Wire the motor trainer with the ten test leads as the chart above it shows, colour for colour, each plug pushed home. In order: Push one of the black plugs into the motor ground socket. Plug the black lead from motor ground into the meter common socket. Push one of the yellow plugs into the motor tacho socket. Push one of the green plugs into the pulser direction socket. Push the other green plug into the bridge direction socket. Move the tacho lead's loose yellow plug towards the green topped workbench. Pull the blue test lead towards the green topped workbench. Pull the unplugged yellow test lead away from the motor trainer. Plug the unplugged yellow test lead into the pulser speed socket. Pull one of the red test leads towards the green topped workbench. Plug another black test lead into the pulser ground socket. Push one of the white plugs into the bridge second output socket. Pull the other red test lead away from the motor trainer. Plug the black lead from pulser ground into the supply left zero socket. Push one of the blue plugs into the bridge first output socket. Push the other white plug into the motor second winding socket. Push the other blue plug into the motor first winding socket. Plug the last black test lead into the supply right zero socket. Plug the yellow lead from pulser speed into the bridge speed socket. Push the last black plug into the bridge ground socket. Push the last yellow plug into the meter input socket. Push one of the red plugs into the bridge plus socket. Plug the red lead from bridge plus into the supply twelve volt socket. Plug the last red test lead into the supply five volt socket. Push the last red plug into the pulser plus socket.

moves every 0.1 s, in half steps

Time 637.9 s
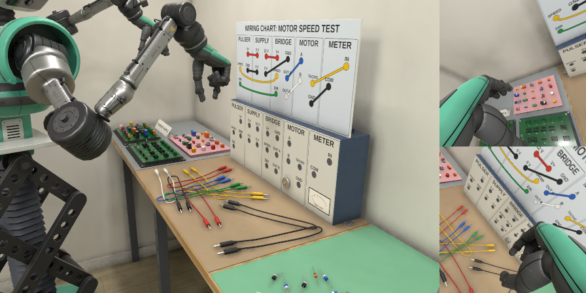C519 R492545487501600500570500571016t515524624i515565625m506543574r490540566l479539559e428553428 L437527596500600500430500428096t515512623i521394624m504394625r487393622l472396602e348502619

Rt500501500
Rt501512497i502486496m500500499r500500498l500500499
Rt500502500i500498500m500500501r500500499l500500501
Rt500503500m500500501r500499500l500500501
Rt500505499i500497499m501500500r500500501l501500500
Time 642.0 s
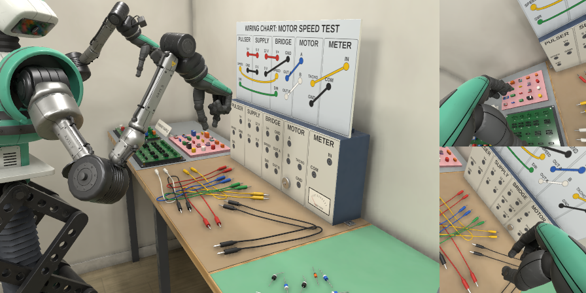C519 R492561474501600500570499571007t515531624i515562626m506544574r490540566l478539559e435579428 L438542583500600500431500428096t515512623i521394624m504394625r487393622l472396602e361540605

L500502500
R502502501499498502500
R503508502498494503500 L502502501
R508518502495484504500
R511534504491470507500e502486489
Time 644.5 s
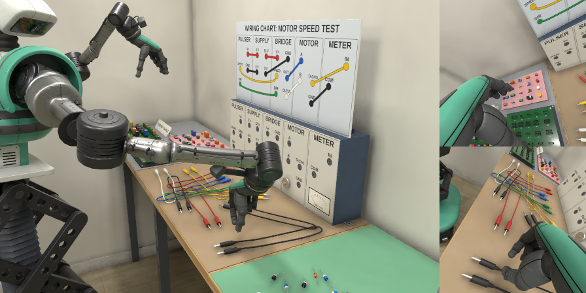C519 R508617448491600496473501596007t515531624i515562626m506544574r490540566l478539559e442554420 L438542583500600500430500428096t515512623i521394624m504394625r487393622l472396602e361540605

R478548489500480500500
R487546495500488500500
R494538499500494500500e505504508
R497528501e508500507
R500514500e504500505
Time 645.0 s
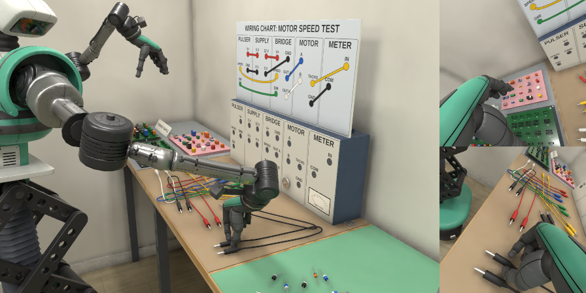C519 R506626446491599496465501594007t515531624i515562625m506544574r490540566l478539559e443556421 L438542583500600500430500428096t515512623i521394624m504394625r487393622l472396602e361540605

hold
hold
Ri500501500
Rt499503500i500498500
Rt500505500i501495500
R498504499
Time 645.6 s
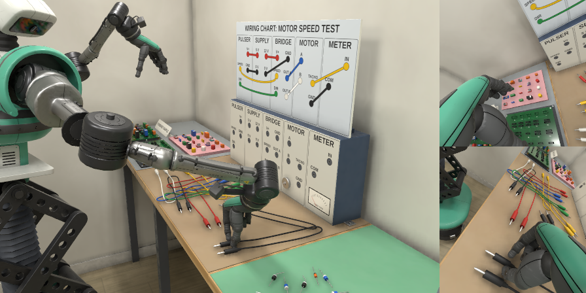C519 R506626446491600496465501594006t515531625i515562626m506544574r490540566l478539559e443556422 L437542583500600500430500428096t515512623i521394624m504394625r487393622l472396602e361540605

Rt500506500i501494500
R499504497t500505500i501493500
Rt500501500i501493499
Rt500503499i501494498
Rt500507497i501490496m500500498r500500498l501500499
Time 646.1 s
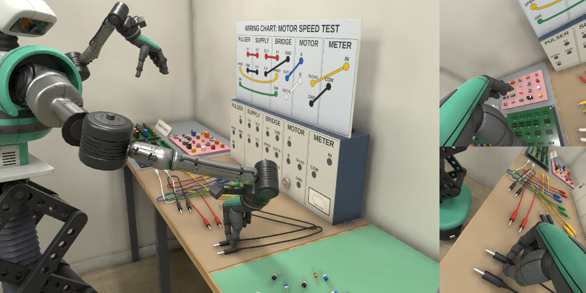C519 R506626447491600496465501594001t515536625i516559626m506544574r490540566l478539559e443556421 L437542583500600500430500428096t515512623i521394624m504394625r487393622l472396602e361540605

Rt500509497i501490496m500500497r500500497l501500497
Ri501489496m500500497
Rt501508498i502490497m500500497r500500497l501500497
Rt501509498i502489497m500500497r500500497l501501497
Rt501510497m500500497
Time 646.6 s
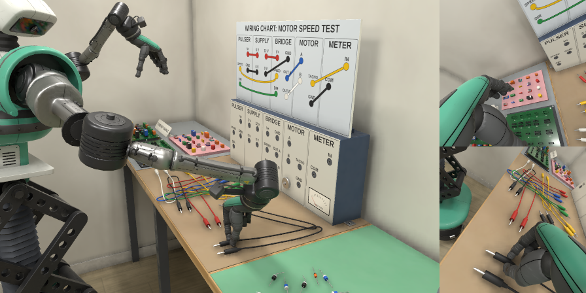C519 R506626446491600496465501594000t515537625i516558626m506544570r490540562l479540555e443556421 L438542583500600500430500428096t515512623i521394624m504394625r487393622l472396602e361540605

R499502497i502488496m500500497r500500497l500500498
R499500497m500500497l500500498
Rm500500497r500501497l500500498
R498496499
R498492499i501489496m500500497r500501498l500501499
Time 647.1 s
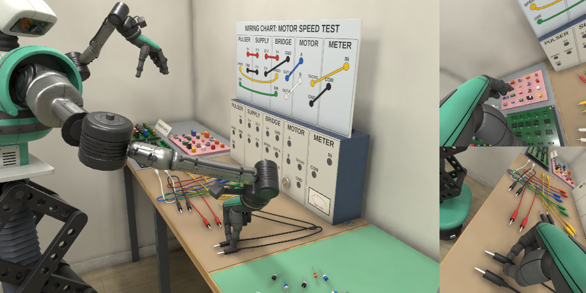C519 R505626446491600496465501594000t515536624i516557626m506544566r490541558l479540552e443556421 L438542583500600500430500428096t515512623i521394624m504394625r487393622l472396602e361540605

R500486500
R500480500m500501498r500501498l500501499
R500472500498506499500
R500468500497512501500
R502470501497522501500m500500499r499501499l500501499
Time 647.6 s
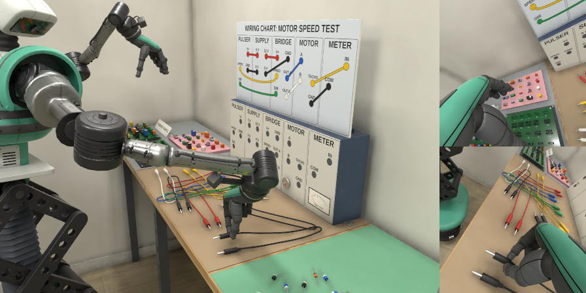C519 R506620446491599495470502595000t515536624i516557626m507545563r490542556l478541551e441555419 L438542583500600500430500428096t515512623i521394624m504394625r487393622l472396602e361540605

R504474505496532500500
R507482509496538500500
R510488515495538501500
R512494519495538501500
R512496519495538501500
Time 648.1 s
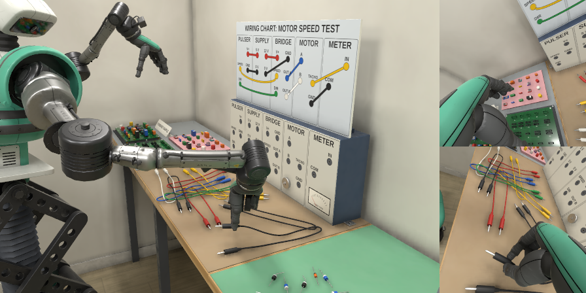C519 R507616449489599494499506600000t515536624i516557626m507545563r490543556l478542550e435558415 L438542583500600500430500428096t515512623i521394624m504394625r487393622l472396602e361540605

R512498519497538501500
R512498519497538501500
R512500519496538502500
R512498519496538502500e489498491
R511498521496536502500
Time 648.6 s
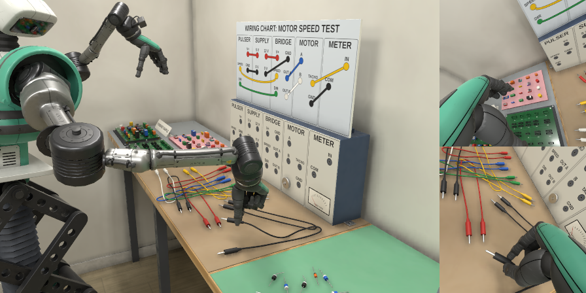C519 R510616454485599496532509594000t515536624i516557626m507545563r490543556l478542550e432560413 L438542583500600500430500428096t515512623i521394624m504394625r487393622l472396602e361540605

R512498519496536502500
R512498519496538502500
R512498519496538502500
R512498519496538502500
R512498519498538503500
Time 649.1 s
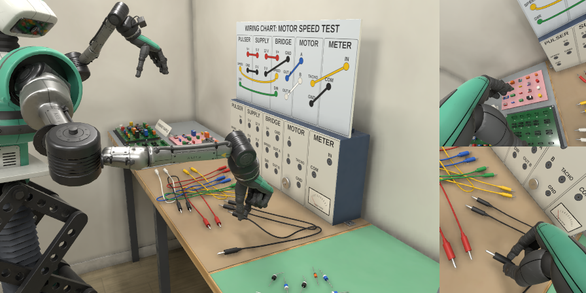C519 R513616459482598498560513579000t515536624i516557626m507545563r490543556l478542550e431559412 L438542583500600500430500428096t515512623i521394624m504394625r487393622l472396602e361540605

R510498518498538503500
R510498518498538503500e504486498
R512498519498538503500
R512498519498538503500
R512500519500538504500
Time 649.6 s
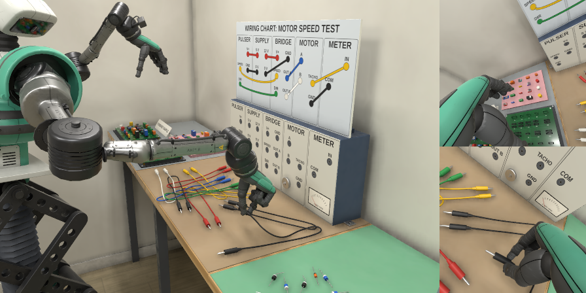C519 R516616464479598503583516554000t515536624i516557626m507545563r490543556l478542550e432557412 L438542583500600500430500428096t515512623i521394624m504394625r487393622l472396602e361540605

R513500517500538504500
R513498517500538504500
R510498518498538503500
R510498518500538504500
R510498518500538504500
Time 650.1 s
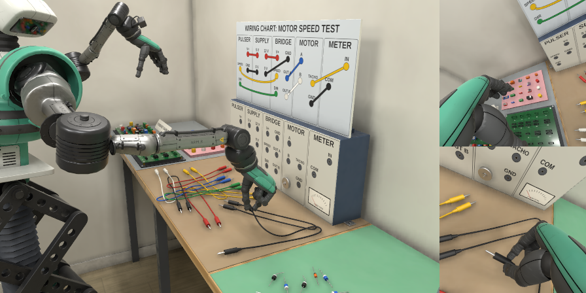C519 R520615470477597511596520521000t515536624i516557626m507545563r490543556l478542550e435554414 L438542583500600500430500428096t515512623i521394624m504394625r487393622l472396602e361540605

R511498516500538504500
R512498519501538503500
R510500518502538504500
R510498518502538504500e526476515
R510498518500538504500t502510497i501490497r500501500
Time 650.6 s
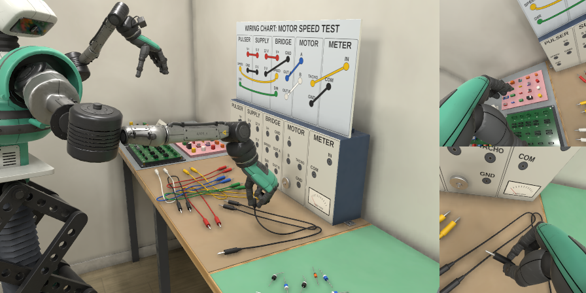C519 R522615474479596519597523492000t515536624i516557626m507545563r490543556l478542550e440550416 L438542583500600500430500428096t515512623i521394624m504394625r487393622l472396602e361540605

R510498518501538503500
R510498518502538504500
R511498516502538504500
R510498518502538504500
R510500518502538504500
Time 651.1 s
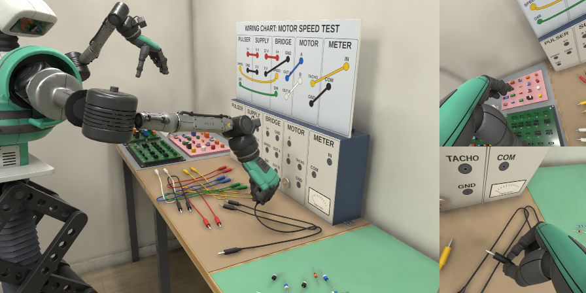C519 R525615479483595527588527461000t515536625i516557626m507545563r490543556l478542550e446544422 L438542583500600500430500428096t515512623i521394624m504394625r487393622l472396602e361540605

R510498518502538504500
R510498518503538502500
R509498517503538502500
R509498517503538502500
R510498518503538502500
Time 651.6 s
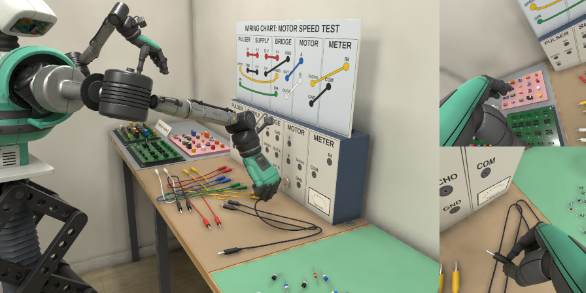C519 R528615484493593535567531433000t515536625i516557626m507545563r490543556l478542550e453536429 L438542583500600500430500428096t515512623i521394624m504394625r487393622l472396602e361540605

R509498520503538502500
R510498518503538502500
R510498518503538502500
R511498516504536500500
R514498515504534500500
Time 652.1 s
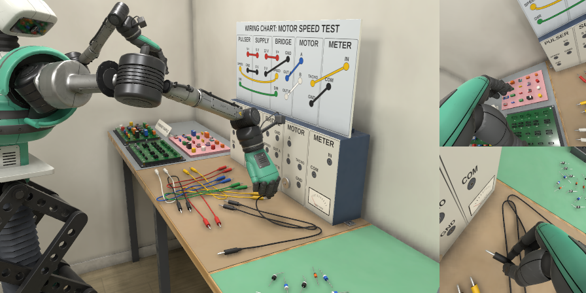C519 R531614489503592539544534417000t515536625i516557626m507545563r490543556l478542550e458530439 L438542583500600500430500428096t515512623i521394624m504394625r487393622l472396602e361540605

R526498515502522501500
R535498516
R525500513
hold
R500498500501500498500
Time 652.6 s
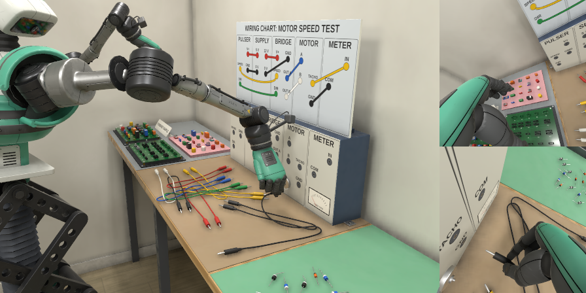C519 R537615492506592539536535413000t515536625i516557626m507545563r490543556l478542550e461528448 L438542583500600500430500428096t515512623i521394624m504394625r487393622l472396602e361540605

hold
hold
hold
R500500500
R508500502
R522498511498498499500e510492534
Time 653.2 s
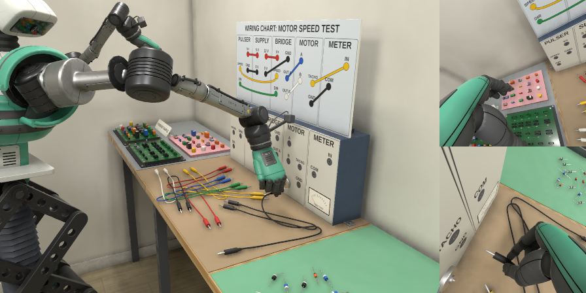C519 R537614492507591540536535413000t515536625i516557626m507545563r490543556l478542550e461528448 L438542583500600500430500428096t515512623i521394624m504394625r487393622l472396602e361540605

R534498518498496499500e514490550
R536498522e512496554
R531500514500498500500e510500546
R525496513e508500537
R515496506
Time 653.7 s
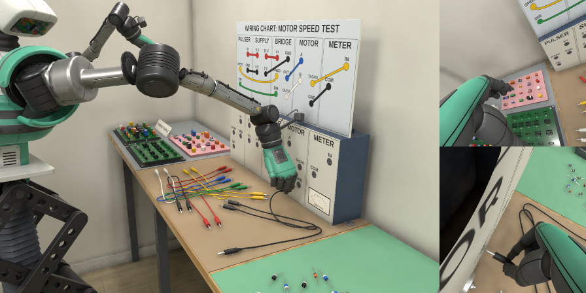C519 R545614497506592540538535414000t516536625i516557626m507545563r490543556l478542550e464527460 L438542583500600500430500428096t515512623i521394624m504394625r487393622l472396602e361540605

R506500501
hold
hold
hold
R502498501
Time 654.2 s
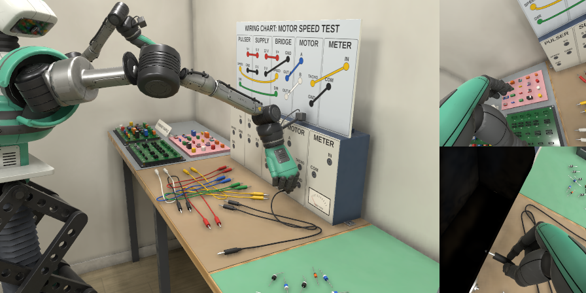C519 R546614497506592540538535414000t515536625i516557626m507545563r490543556l478542550e464528461 L438542583500600500430500428096t515512623i521394624m504394625r487393622l472396602e361540605

R503498502499500497500
R503500502501500494500
R501502503503500490500
R499504502504502489500
R497508505504502489500
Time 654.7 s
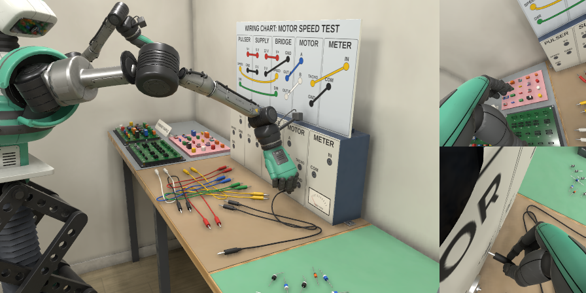C519 R547614497512590541540534415000t515536624i516557626m507545563r490543556l478542550e464527459 L438542583500600500430500428096t515512623i521394624m504394625r487393622l472396602e361540605

R500506504504500493500
hold
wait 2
R501502503t502508497i501492497l500500501
Rt502507498i501494498m500500501r500499501
R502504504t502505498m500500503r500499502l501499502
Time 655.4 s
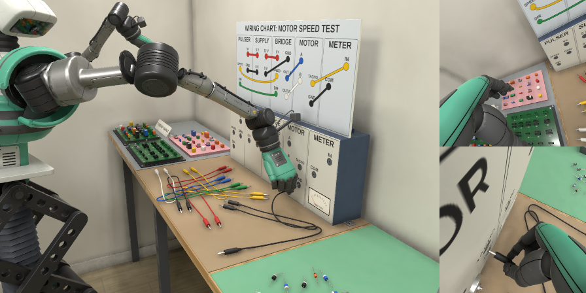C519 R547615498514589543541534415000t515537624i516558626m507545563r490543556l478542551e464527458 L438542583500600500430500428096t515512623i521394624m504394625r487393622l472396602e361540605

R504504505t502504499i501494498m500499504r500499503l501499503
R506504506i501495498m500499504r500499503l501499503
R506504506t502503500i501495499m500499503r500499503l501499503
Rm500500503r500499503
Ri500496499l500499502
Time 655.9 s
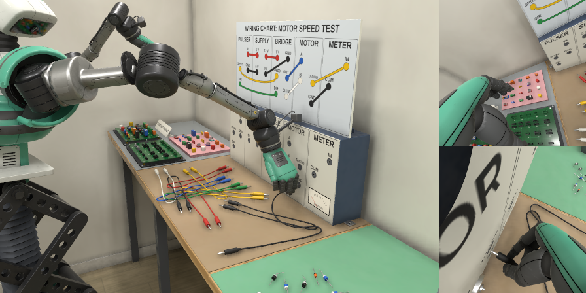C519 R547616499514589543541534415001t515535625i516558626m507544569r490541561l479540555e464527459 L438542583500600500430500428096t515512623i521394624m504394625r487393622l472396602e361540605

Rm500500502
Rt501503499m500500502r500500501l500500501
R502498501t501505498i501495498r500500501l501500501
R503496499498502503500t501509497i501490497m499500500l501500500
R503494499496504507500t502511497i502489497m500500497r500500497l501501498
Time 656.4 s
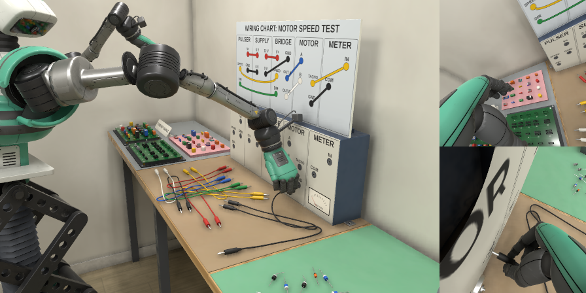C519 R548616499514590542540534415000t515536624i516558626m507544571r490541563l479539557e464528460 L438542583500600500430500428096t515512623i521394624m504394625r487393622l472396602e361540605

R503492499495504509500t502513496i502487496
R503490499498504508500t503515495i503485495m500500497l500500498
R504490500499502506500t503517494i503483493m500500497r500501497l500500498
R506492501497502505500t503519493i503481492m500500497l500500498
R510496503t504520492i504479491m500500497r500501497l500501498
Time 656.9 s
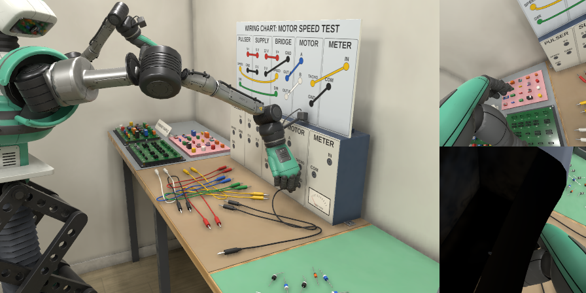C519 R548614498509592539535534413000t514537624i516557626m507544565r490542558l479540553e465529464 L438542583500600500430500428096t515512623i521394624m504394625r487393622l472396602e361540605

R511498504t504521492i504478491l500501498
R510498506m500501498r500501498
R509496505l500501499
R505500503
R503502502
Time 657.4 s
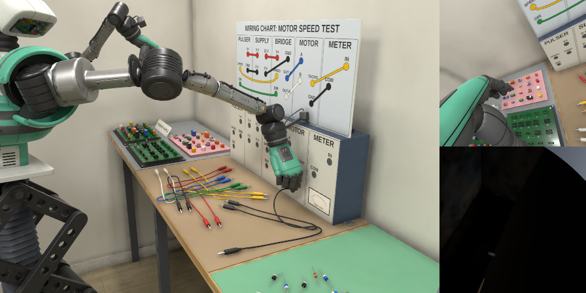C519 R549614499509592539535533413000t514538624i517557626m507545563r490543556l478542551e465530467 L437542583500600500430500428096t515512623i521394624m504394625r487393622l472396602e361540605

hold
Rt505521492
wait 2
R502500501t503511497i501488496
R500500500503498499500t499500500i500499500
R495500497501494498500t500499500i500501500
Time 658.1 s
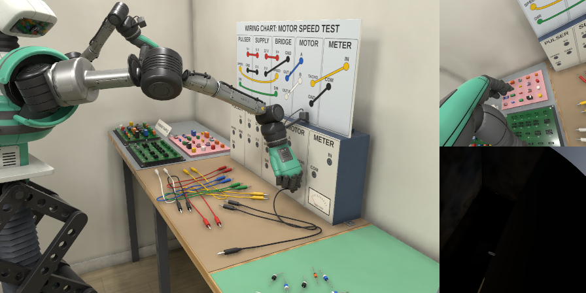C519 R549614499509591540536534413000t514537624i516559626m507545563r490543556l478542551e465530466 L438542583500600500430500428096t515512623i521394624m504394625r487393622l472396602e361540605

R490500494501490498500t500499500i501501500
R484500492501486498500t500498499i500502499
R482500491501486498500t500498499i500502499e494484471
R484498492501488498500t500498500i500503500e494484475
R489498496501492498500t500499500i500502500
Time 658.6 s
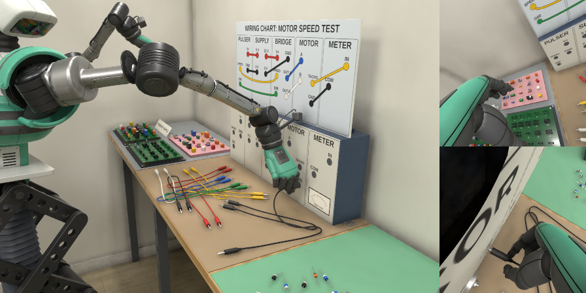C519 R546614497506591540545534417004t514534624i517561626m507545563r490543556l478542551e464527460 L438542583500600500430500428096t515512623i521394624m504394625r487393622l472396602e361540605

R495498497i499501500m500498503r500499504l500499503
R498502499500498500500t501499501i499499500m500498505
R500500500i499499500m500499507r500498507l501498506
Rm500500506l500499503
Rt501500500m500500503r500500504l500500503
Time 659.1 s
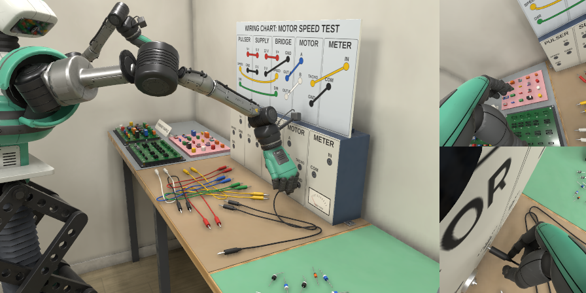C519 R545614497506591541547534418004t514533625i516561626m507543571r490541563l478540556e464526458 L438542583500600500430500428096t515512623i521394624m504394625r487393622l472396602e361540605

Rm500500502r500500502l500500502
R499498497m500500502r500500502
hold
Rm500500502r500500502l501500501
Rm499501502
hold
Rl500499501
Rt500506500i501494500
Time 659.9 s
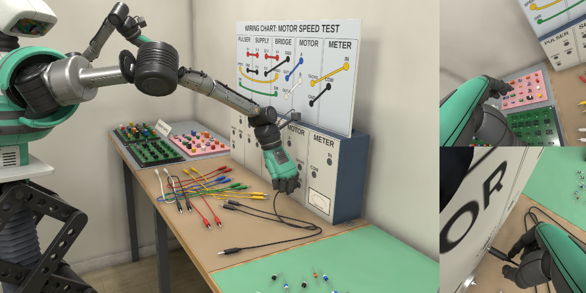C519 R545614497506591541547534418004t515533625i515561626m506544574r490541566l479540559e464526458 L438542583500600500430500428096t515512623i521394624m504394625r487393622l472396602e361540605

hold
Rt500506500i501493500
Rt500505500i501493500
Rt500503499i500497499
Rt501513496i502486495m500500498r500500498l500500499
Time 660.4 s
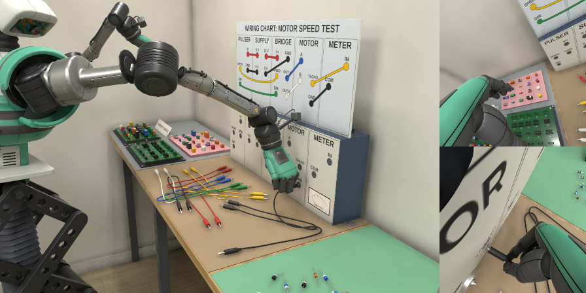C519 R545614497506591541547534418000t515538625i516555627m506544574r490541566l479539560e464526458 L438542583500600500430500428096t515512623i521394624m504394625r487393622l472396602e361540605

R503498502t502523491i504477490m501500497r500500497l501500497
R506496506t503530488i505472487
R509494508t503530487i505473487m500500497r500500497l501501497
R513494510t504531486i506470485m500500497r500500497l501500497
R515494514m500500497
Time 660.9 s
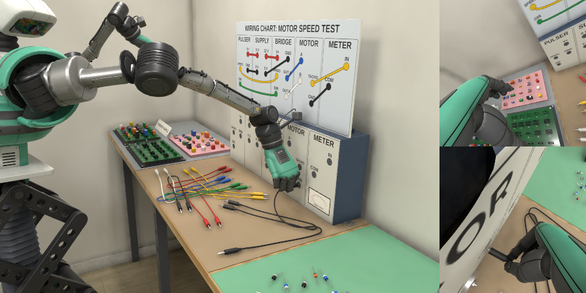C519 R546614497505591540547534418000t514540625i516553626m506544571r490541563l479539556e464527459 L437542583500600500430500428096t515512623i521394624m504394625r487393622l472396602e361540605

R517494515m500500497r500500497l500500498
R516494516m500500497l500500498
R514494515i506469484m500500497r499500497l500500498
R514492515
Rm500500497r500501498l500501499
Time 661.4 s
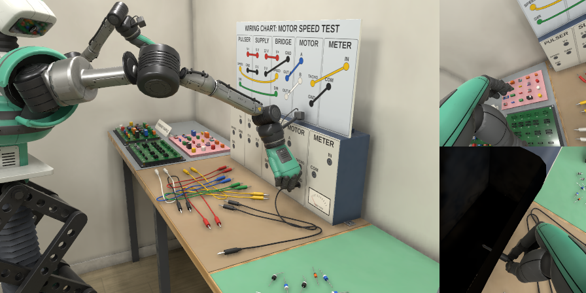C519 R547614498505592540546534418000t512541624i516554626m506544566r490540559l479539553e464528462 L437542583500600500430500428096t515512623i521394624m504394625r487393622l472396602e361540605

hold
hold
R506494506t507526488i506472486
R497494501t506512495i503486494m500500504r500499502l500500503
R494494499t504496499i500502498m500500506r500499507l500499503
